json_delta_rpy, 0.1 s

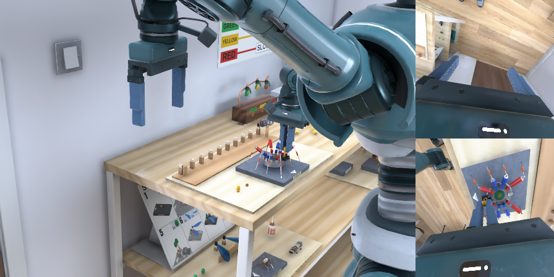R 334 -334 100, 0 1 -100, 99 -14 -1, 9. L 371 265 372, 0 0 -100, 0 100 0, 110. Base. Camera -93 944 647, 44 -82 -37, -87 -49 3

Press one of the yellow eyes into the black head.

{"right": {"position": {"x": -0.2, "y": 0.8, "z": -0.1}, "grip": 0.00}}
